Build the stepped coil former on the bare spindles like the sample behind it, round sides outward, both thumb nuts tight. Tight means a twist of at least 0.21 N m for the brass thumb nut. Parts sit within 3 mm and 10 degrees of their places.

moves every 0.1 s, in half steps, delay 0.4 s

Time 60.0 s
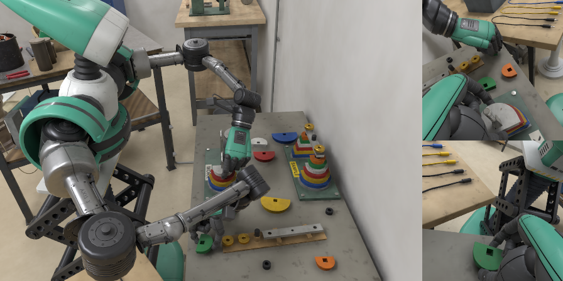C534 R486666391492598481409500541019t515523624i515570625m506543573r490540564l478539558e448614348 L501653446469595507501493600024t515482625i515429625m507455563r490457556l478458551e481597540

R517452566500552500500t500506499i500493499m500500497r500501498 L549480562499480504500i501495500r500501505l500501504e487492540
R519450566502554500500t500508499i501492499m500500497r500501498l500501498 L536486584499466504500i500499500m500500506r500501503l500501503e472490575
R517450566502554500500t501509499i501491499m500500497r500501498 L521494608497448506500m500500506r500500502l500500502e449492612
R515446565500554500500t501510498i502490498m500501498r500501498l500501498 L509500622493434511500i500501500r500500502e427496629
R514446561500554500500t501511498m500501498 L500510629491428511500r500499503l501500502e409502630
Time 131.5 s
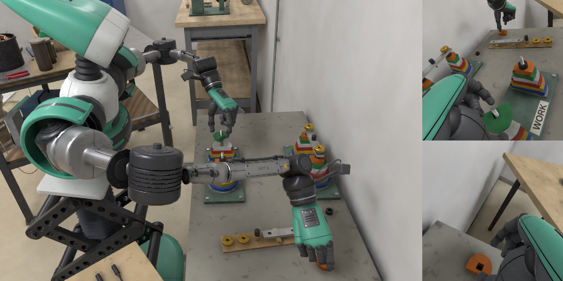C534 R556660375527596500499500400027t515517624i515576625m506543574r490540566l478539559e469589367 L500641481488596476425507566029t515484624i515423625m507456574r490460566l479461560e447607583

Lt500499500i500501500
Lt501496499i501505499m500500499
L500498500500502500500t501491498i502510498m500500497r500500497l500500498
L500496500500504500500t501488498i502514497l501500497
L500492500502510500500m500500497
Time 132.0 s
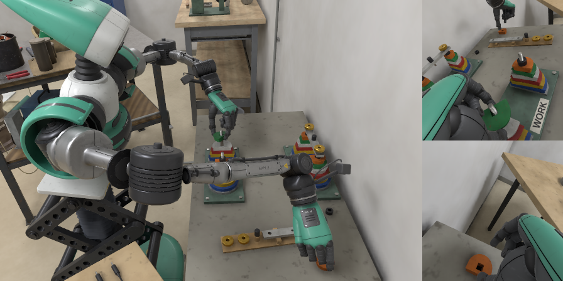C534 R556660375527596500498500400027t515517624i515576625m506543574r490540566l478539559e469589367 L500643481488596476425507566021t515479624i515428626m507456574r490460566l479461560e446608583

L502492500504528497500t500489498i501513497m500500497r500500497l501499497
L504494499504548497500m500500497
L506496497506562499500i501513497m500500497r500500497l500500498e539504474
L506496497508570499500m500500497r500500497l500500498
R500500500 L506496497508570497500
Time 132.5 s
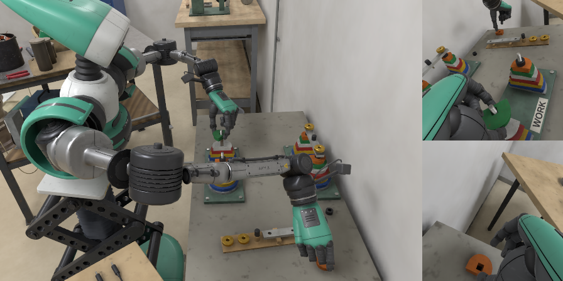C534 R556660375527596500498500400027t515517624i515576625m506543574r490540566l478539559e469589367 L500643481487597478429506570017t515476624i516430625m507456571r490460563l479461557e447608582

L506496497506566497500t501489498m500500497r500499497l500499498
L504498497504552499500
L502498498504536499500m500500497l500499498
L500500500502518500500m500499498r499499499
hold
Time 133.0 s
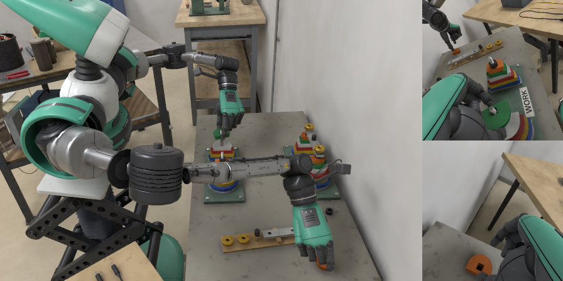C534 R556660375527596500498500400027t515517624i515576625m506543574r490540566l478539559e469589367 L501642481479598494478502598017t515476624i515431625m507456567r491460559l479460553e457610575

hold
Lm500499499r500499499l500499499
R500502502 L500502500
R503512504 L500516502494500501500
R505522503500502498500 L501530504488500504500
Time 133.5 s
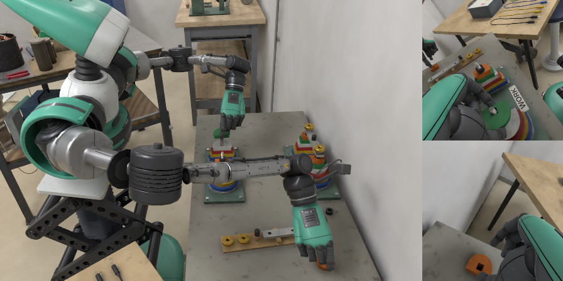C534 R556660375527596500498500400027t515517624i515576625m506543574r490540566l478539559e469589367 L501642481479598500501500600018t515476624i515431625m507455563r490458557l478459551e464611569

R505528503e510508513 L501538504491500505500e489514508
R504526501t500504500i500497500 L500536502t501492498i502510498
R502522502t500506500i500495500 L500522502500500502500t500498499i500504499
R498516500 Lt500501500i500499500
R500508500t500505500i500495500 Lt500502500
